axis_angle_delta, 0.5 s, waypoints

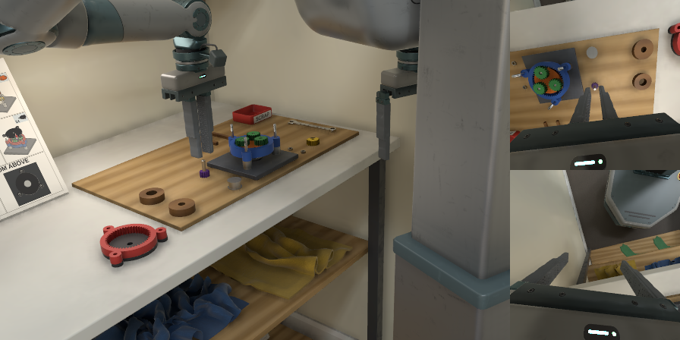R 415 -317 32, 0 0 -100, 0 100 0, 128. L 572 86 70, 0 0 -100, -38 93 0, 20. Base. Camera -481 467 486, 83 -39 -39, -45 -89 -7

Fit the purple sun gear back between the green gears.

right position: 0.0 -0.1 0.0; rotation: -0.48 -0.87 0.05 0.1
left position: 0.0 0.0 -3.0; rotation: -0.11 -0.22 0.97 0.3
base: 0.0 0.0 0.0
